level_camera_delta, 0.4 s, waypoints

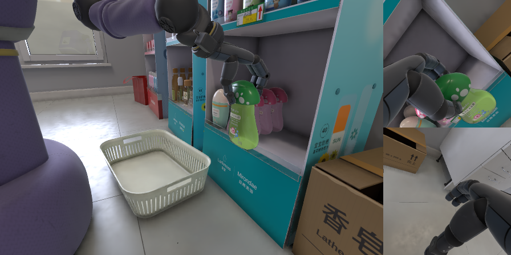R -161 -41 -176, 0 100 0, 95 0 -32, 83, tips 17 -11 104, 26 92 107, 7 92 107. L 108 72 397, 20 97 17, -92 25 -31, 40, tips 17 -12 106, 26 -68 106, 7 -68 106. Camera 429, 0 35 94, 100 1 0

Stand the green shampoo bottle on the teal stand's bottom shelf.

R500499500500500500500 L520498490500500500486t504468491i500521493m500511497
